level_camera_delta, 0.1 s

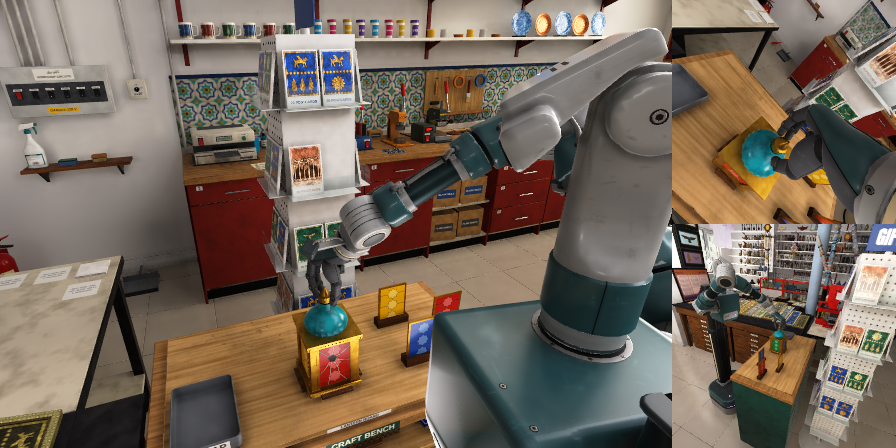R -30 457 685, 0 100 0, -59 0 80, 34, tips 15 22 124, 23 71 125, 6 72 125, -10 40 66, -22 39 59. Base. Camera 1482, -1 40 92, 100 2 0

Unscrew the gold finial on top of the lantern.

R499500502500555500500t500500500i500500500m500500500l500500500 B500500500
